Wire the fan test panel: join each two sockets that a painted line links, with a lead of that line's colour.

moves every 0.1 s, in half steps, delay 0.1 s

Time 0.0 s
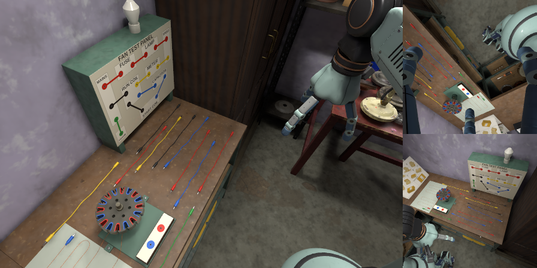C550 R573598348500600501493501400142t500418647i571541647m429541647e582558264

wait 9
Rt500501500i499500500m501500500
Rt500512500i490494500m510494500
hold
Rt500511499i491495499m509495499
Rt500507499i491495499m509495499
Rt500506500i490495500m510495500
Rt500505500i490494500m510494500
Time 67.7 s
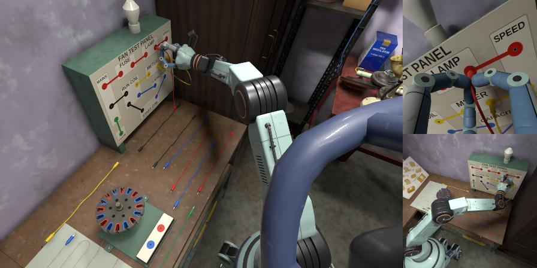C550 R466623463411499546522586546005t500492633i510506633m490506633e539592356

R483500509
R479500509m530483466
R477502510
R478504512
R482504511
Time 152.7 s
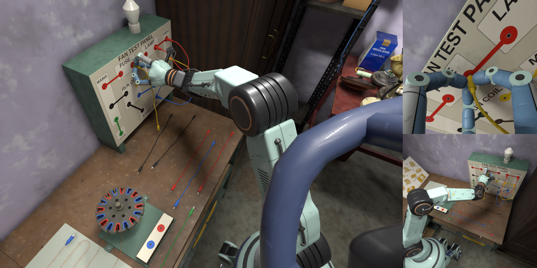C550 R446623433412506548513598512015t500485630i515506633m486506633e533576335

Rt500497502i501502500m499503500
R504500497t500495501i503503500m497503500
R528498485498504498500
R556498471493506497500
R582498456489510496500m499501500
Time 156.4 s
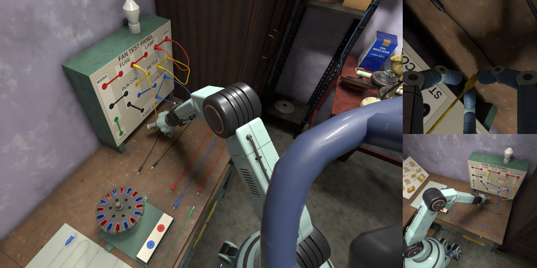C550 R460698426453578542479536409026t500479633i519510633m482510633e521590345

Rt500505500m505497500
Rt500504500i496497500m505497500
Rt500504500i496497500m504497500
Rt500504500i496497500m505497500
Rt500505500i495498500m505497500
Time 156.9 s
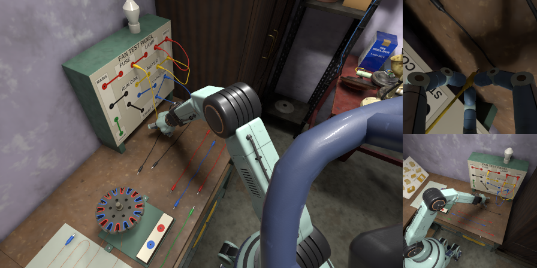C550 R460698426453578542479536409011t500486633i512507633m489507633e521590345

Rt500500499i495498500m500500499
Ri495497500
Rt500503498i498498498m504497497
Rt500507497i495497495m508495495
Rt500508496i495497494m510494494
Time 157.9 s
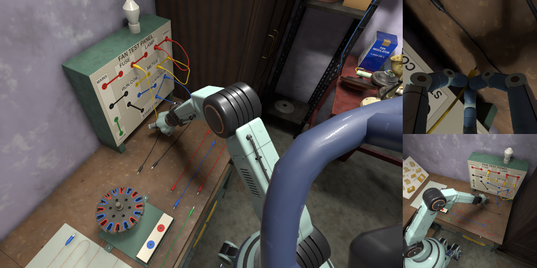C550 R460698426453578542479536409005t500488634i507504630m490506634e521590345

Rt500508494m511494491
hold
hold
Rm511493491
hold
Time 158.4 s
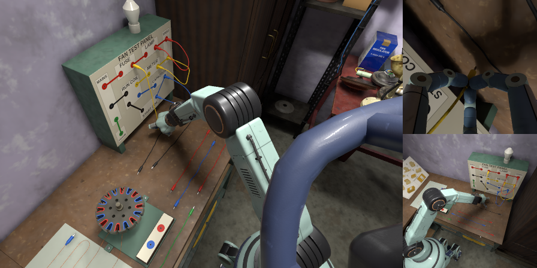C550 R460698426453578542479536409005t500488633i507504631m491506634e521590345

hold
Rt500506495i497498499m508495493
Rt500502499i499499500m503498498
Rt500499500i501500500m499501500
Rt500496500i503502500m497502500
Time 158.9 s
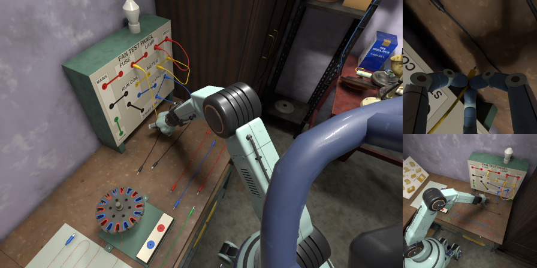C550 R460698426453578542479536409005t500488634i507504631m491506634e521590345

Rt500494500i505503500m495503500
Rt500491500i510506501m491505500
Rt500493499m493504499
Rt500496499
hold
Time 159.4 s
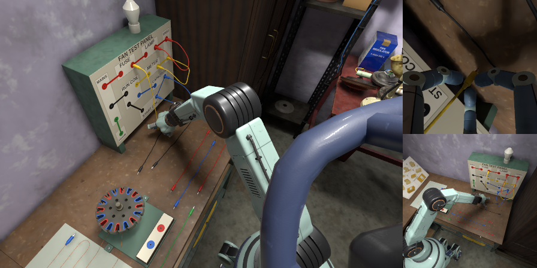C550 R460698426453578542479536409024t500479633i516509632m483510633e521590345

Rm499500500
R500498498
R509484492
R518470485t500501500
R521464482
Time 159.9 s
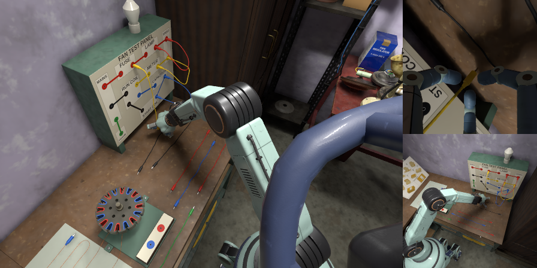C550 R462696425453578542479536409027t500478633i518510632m482511633e523587343

R519468483
R513480490
hold
hold
hold
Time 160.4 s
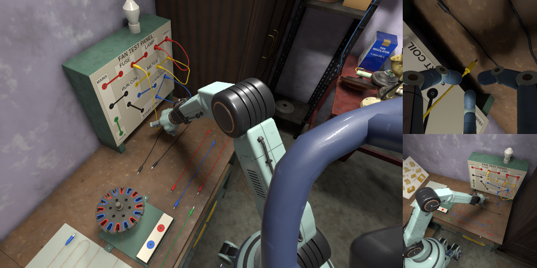C550 R465690422453578542479536409026t500479633i518510632m482511633e525583340

R493506507499486496500
R488512514499472492500
R489516518496468490500
R486518516496470490500
R484526513499480494500
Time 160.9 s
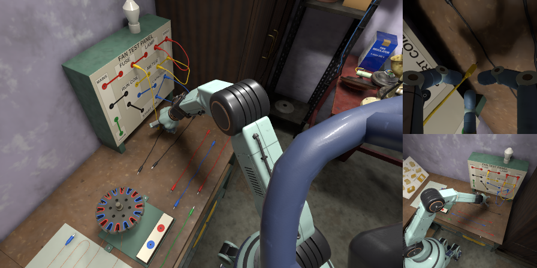C550 R462693425451582530501535406026t500479633i518510632m482511633e524589346

R482532511
R483526509
R487518506
R494508503
R498502502500500500500
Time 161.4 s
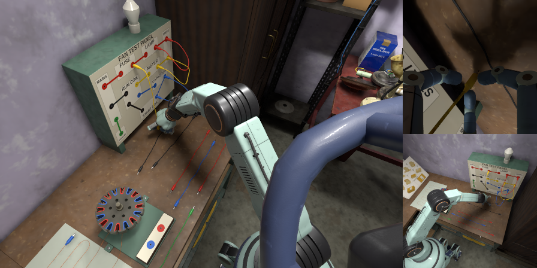C550 R459699427451582529505535406026t500479633i518510632m482511633e522595349

R500500500
Rt500505500i496498500m504497500
hold
Rm505497500
Rt500504500i496498500m505498500
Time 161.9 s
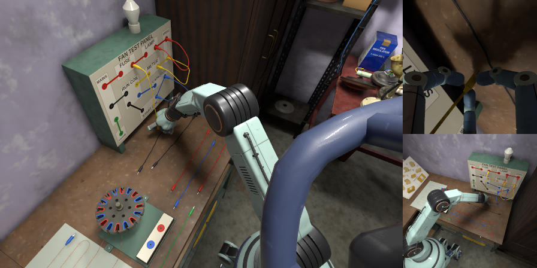C550 R459699427451582528505535406018t500484633i515509632m485508633e522595349

Rt500504500i496498500m505498500
Rt500504500i496498500m505497500
Rt500504500i496497500m505497500
Rt500499500i496497500m500500499
Rt500501498i498499498m503498497
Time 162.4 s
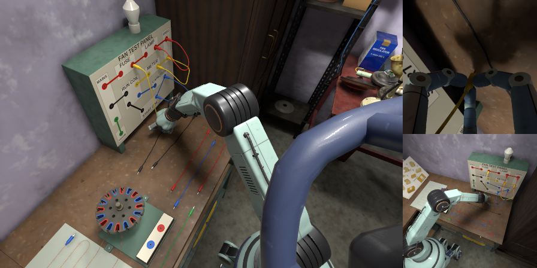C550 R459699427451582529505535406009t500487633i510506633m490506634e522595349

Rt500505496i495497495m507495494
Rt500507496i494497495m509495494
Rt500506497m507495495
hold
hold
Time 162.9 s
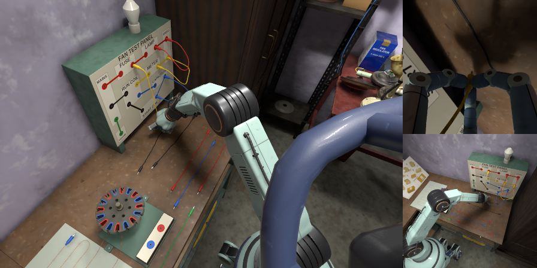C550 R459699427451582528505535406007t500488632i509506632m491506632e522595349

R506476499502500502500
R514450500505496503500
R530436507509490507500
R546436521514484510500
R558446533520480513500
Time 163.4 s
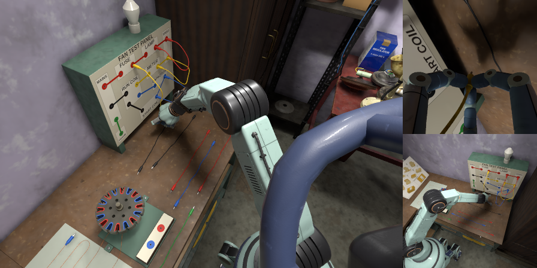C550 R465687429445578530509542410007t500488632i509506632m491506632e528587346

R564458542523478515500i494496495m506494495
R562468543527480514500
R560474543531482513500i494497496m506494496
R557474541533482515500
R555472540537484518500i494497495m506494495
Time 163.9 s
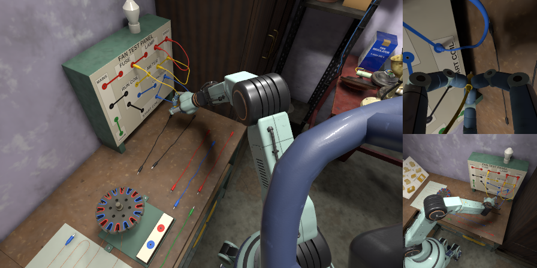C550 R481677440430561537518565426006t500488632i509506632m491506632e539586351

R548460533544486521500
R536448522550486522500i494496495m507494494
R509438507555484523500t500506496i493495494m508494494
R484432490557484525500t500507495i492495493m509493493
R466426479555486525500
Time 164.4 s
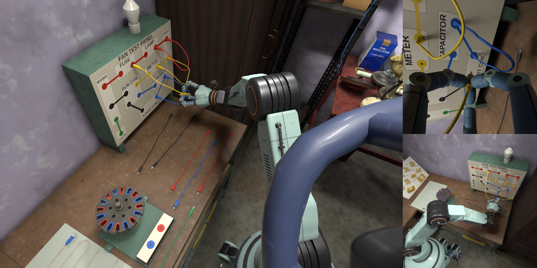C550 R486662445415525546508593465006t500488632i509505631m491506632e545587353

R452424478550486522500
R430434493539484516500t500507496
R413450510526484510500
R416474522517486507500
R433492525513488506500
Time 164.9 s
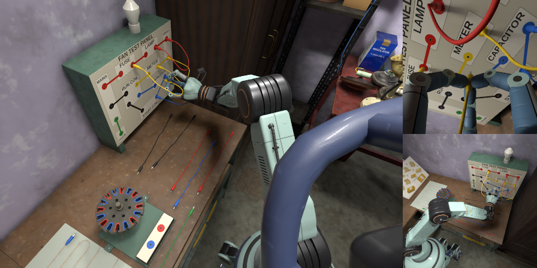C550 R468646444407499538497600497006t500488631i509505631m491506632e539591355

R449500525511492504500
R462502518509494503500
R479502509t500505497i493496495m507493495
R494500503500500502500i494497496m506494496
Rt500504498i495497496m505494496
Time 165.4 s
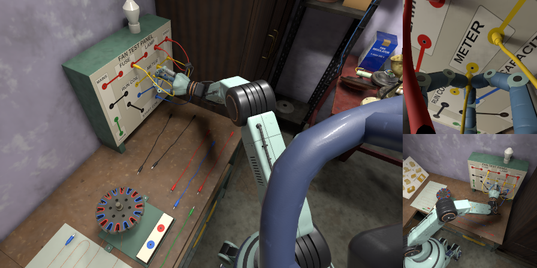C550 R459645448406494533495600503006t500488632i509505631m491505632e535598360

hold
R500500500500502500500m506494495
R496500503500510498500
R494500503497518496500
R490500504497514496500
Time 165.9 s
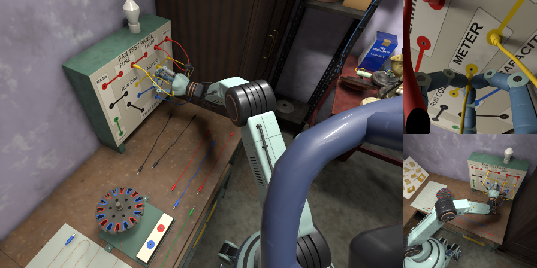C550 R459646449408495539496600503006t500488632i509506631m490505632e534596358

R488500504500506498500
R489502506t500505497
R491500506i494496495m507494494
hold
R496500503t500506496i494495495
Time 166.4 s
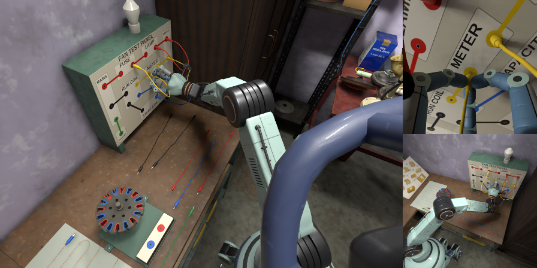C550 R457646450409496542497600503006t500488632i509505631m491505632e533596357

Rt500507496i493495495m508493494
Ri492495494
hold
R494500503m509493493
R491500506
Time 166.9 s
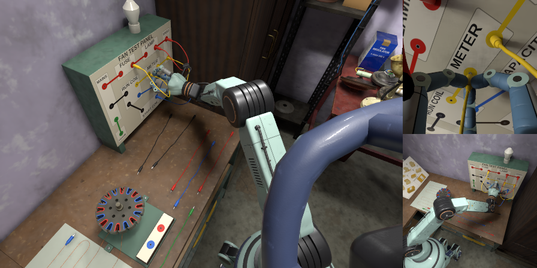C550 R457646450409496542497600503006t500488632i509505631m491505632e533597357

R489500506
R489500506
hold
hold
R490500504t500509495i490493492m511492492
R487500506t500514490i483489484m518488483
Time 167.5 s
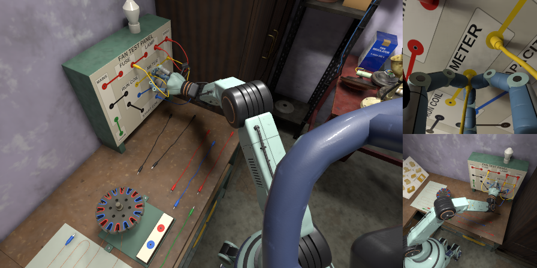C550 R456646451409496542497600503006t500488631i509505631m490505632e532597358

R483500509t500517487i480488480m522486479
R481500509
R479500509i480487480
R478500512i479488479m523487477
R478500512
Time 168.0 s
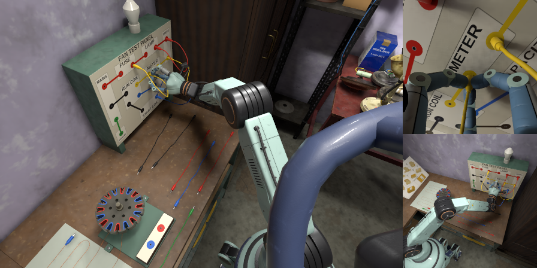C550 R454646451409496542497600503006t500488631i509505630m490505631e532598358

R478500512
hold
hold
R491500506t500509495i488493492m513492491
R500500500t500499500i499500500m501500500
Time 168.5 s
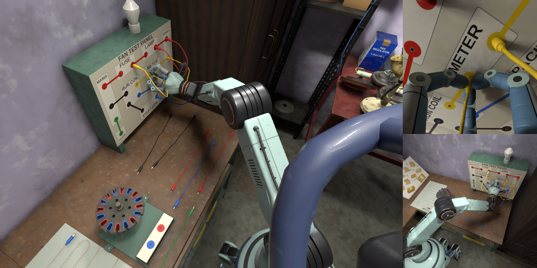C550 R454646451409496542497600503006t500489631i509506630m490505631e532598358

R502500500t500498500i501501500m499501500
Rt500496500i503502500m497502500
hold
hold
Ri502501500m498501500
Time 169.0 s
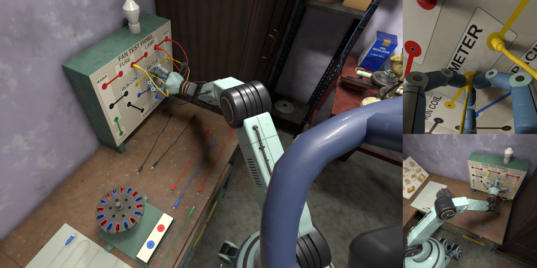C550 R454646451409496542497600503013t500485631i511507631m488507632e532598358

R504500499t500495501i506503501m495503500
R527504494496504499500m495503501
R554506485491508495500i505502502
R582510481487512494500t500498501i503501501
R602514477483516495500m499501500
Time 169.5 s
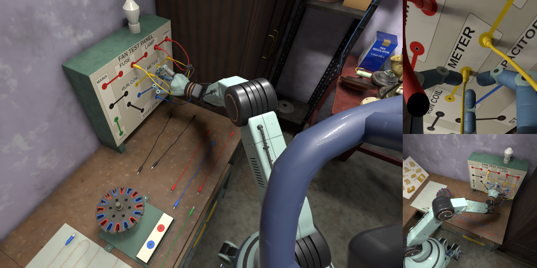C550 R465647449412501547499600497024t500480632i517510632m483510632e536592355

R591510473474516502500
R576504469461514510500
R562502472451514520500
R554500473446514527500
R546498474444514531500
